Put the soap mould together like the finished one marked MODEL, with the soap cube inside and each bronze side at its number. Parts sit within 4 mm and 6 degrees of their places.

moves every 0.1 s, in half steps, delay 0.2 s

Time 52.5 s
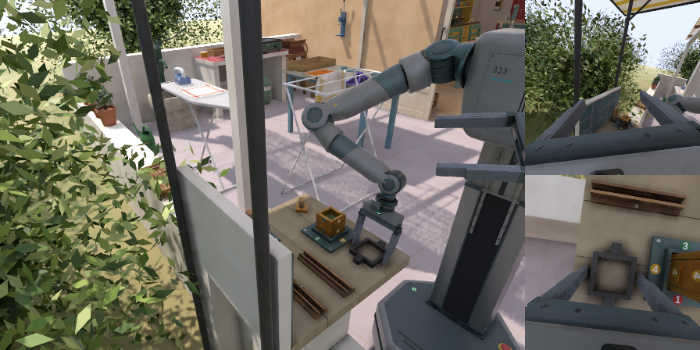C529 R587701459481597486442500581116e548601526 L582567390408512538533470589128e683633357

R502502501499500502460
R502502501500500500460
R502500501500500500490
R502500501500500500490
R502500501500500500490
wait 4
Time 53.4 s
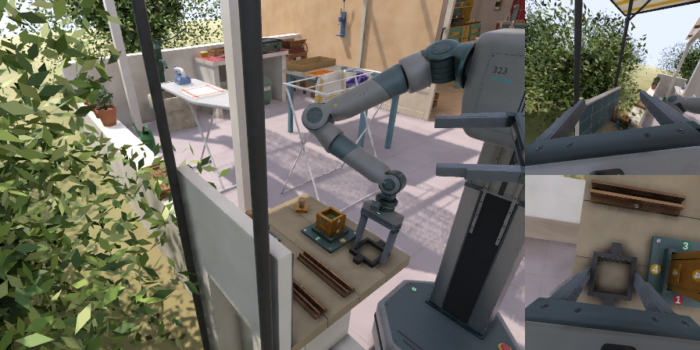C529 R587701459480597486442500581097e549601526 L582567390408512538533470589128e683633357

R500476500
R500448500500502500500e487472499
R496414503500508500500e478454506
R492392510500516500500e477444512
R479384521500532500500e479442525
R467388530499548502500e483446534
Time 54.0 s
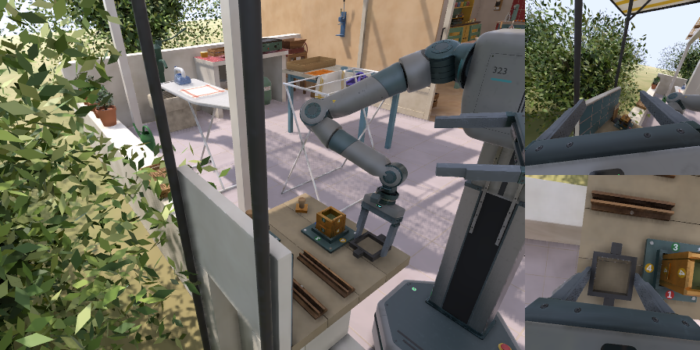C529 R586689460480597487445500584097e546595527 L582567390408512538533470589128e683633357

R457408540499564502500e489456540
R451430548499574502500e494464547
R449452552500578500500
R448468553499580502500
R448482553499580502500
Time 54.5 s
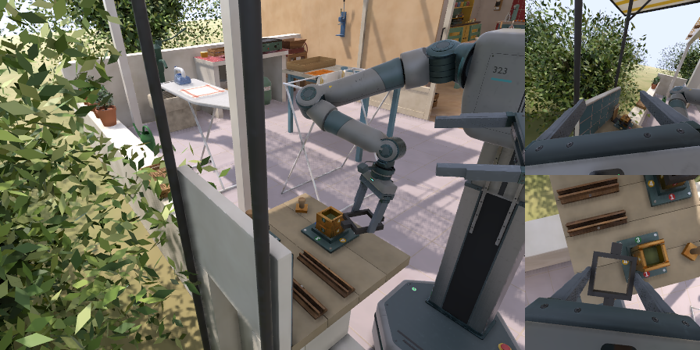C529 R577670468477597497489500599097e544586537 L582567390408512538533470589128e683633357

R448492553499582502500
R449500552500582500500
R451504551500580500500
R452508549501576503500
R456510546501572503500e508490534
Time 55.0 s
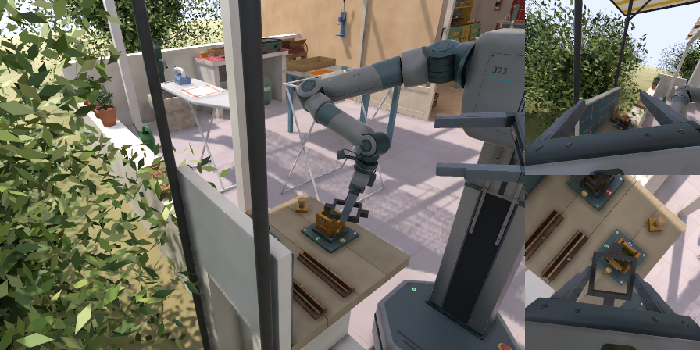C529 R565669480480597511549500587097e546584548 L582567390408512538533470589128e684633357

R465510538501558503500e507492529
R475508529499544502500e506492522
R487504516499526502500e503496511
hold
hold
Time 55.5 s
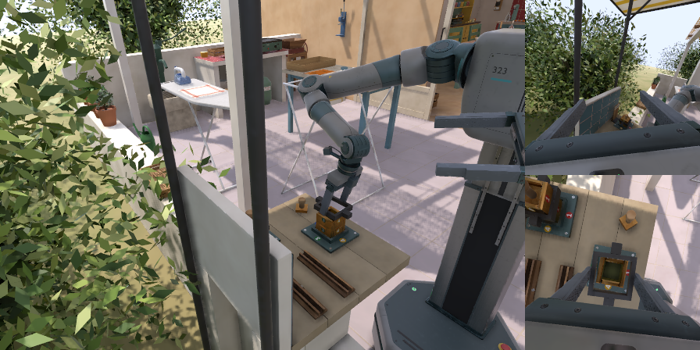C529 R558671488485597519579500561097e548582553 L582567390408512538533470589128e683633357

R502496501
hold
R502498501
R503510502501500498500
R503524502
R503530502
R502530501
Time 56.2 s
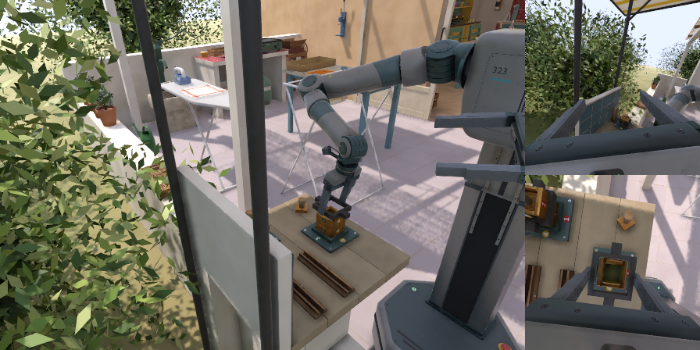C529 R557672488485597519581500559097e548582554 L582567390408512538533470589128e683633357

R503530499
R503532499
R504536500
R503538499
R502534501
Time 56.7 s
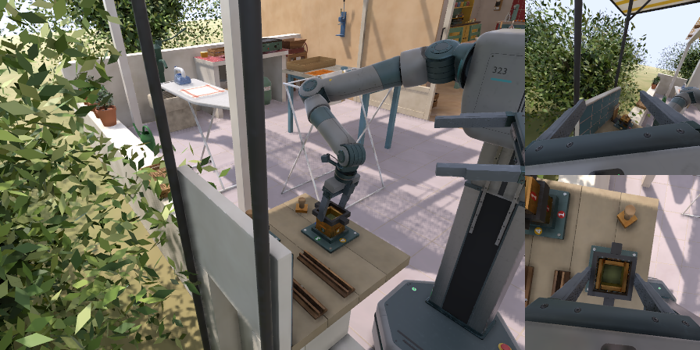C529 R558679488486597520581500559097e549586553 L582567390408512538533470589128e683633357

R503528502
R502516501
hold
hold
hold
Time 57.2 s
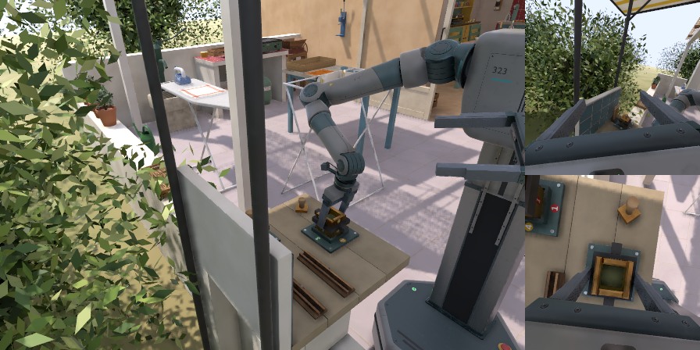C529 R558687488486597520581500559097e550589552 L582567390408512538533470589128e683633357

hold
R503500499502500501519
hold
hold
hold
hold
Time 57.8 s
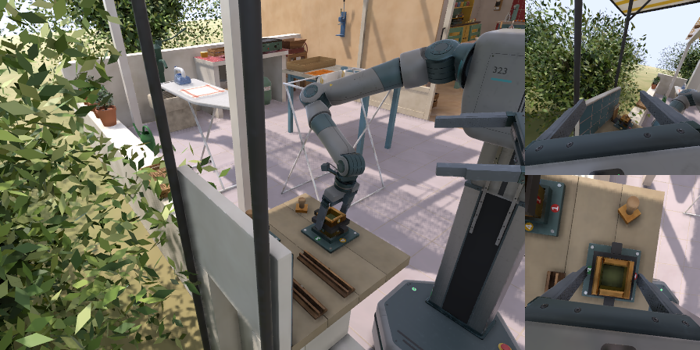C529 R558687488486597520581500559116e549590551 L582567390408512538533470589128e683633357

hold
R502476501
R502448501
R499416506499496502500
R492406518499490502500
R475434550499474502500
R458474580499458502500e528442593
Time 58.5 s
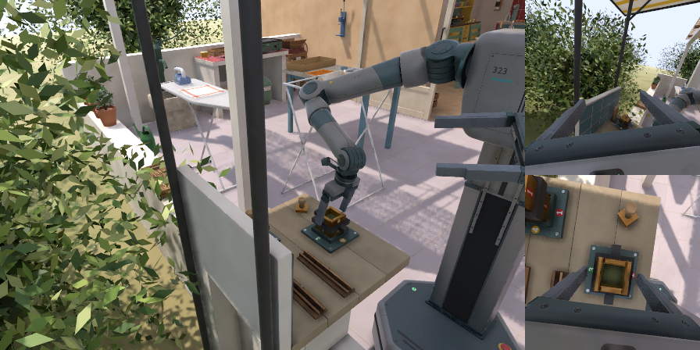C529 R557679488485597520581500559116e549586553 L582567390408512538533470589128e683633357

R446510601501448503500e540442609
R441522607502444505500
R440528608503444506500
R443528608505444507500
R445526602505446507500
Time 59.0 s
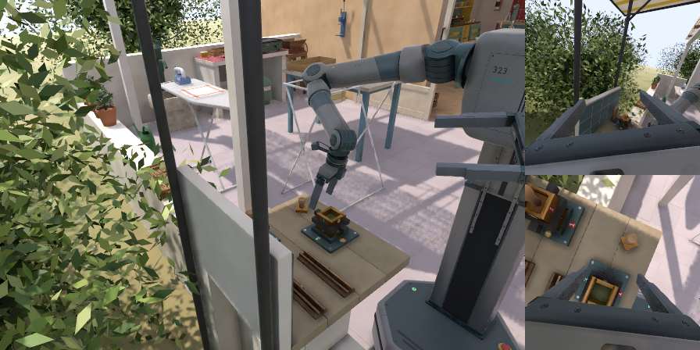C529 R549673504479597514560502580116e555574572 L582567390408512538533470589128e684633357

R450522594505450507500
R461518574505460507500
R470512554503472506500
R484508530503484504500
R494504515
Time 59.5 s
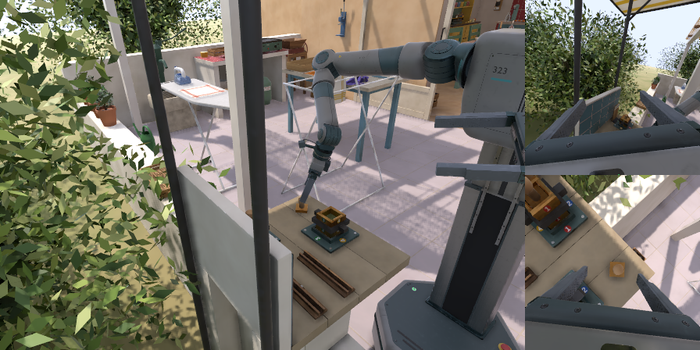C529 R536679527469595507522500597116e568565590 L582567390408512538533470589128e684633357

hold
hold
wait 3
R504500497
hold
hold
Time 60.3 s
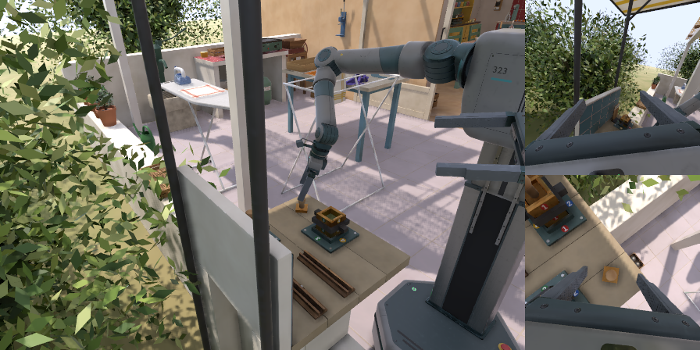C529 R535679530468594506518500598116e569564591 L582567390408512538533470589128e683633357

hold
R502520501500500500460
R500538500500500500460
R500554500500500500460
R500558500500500500480
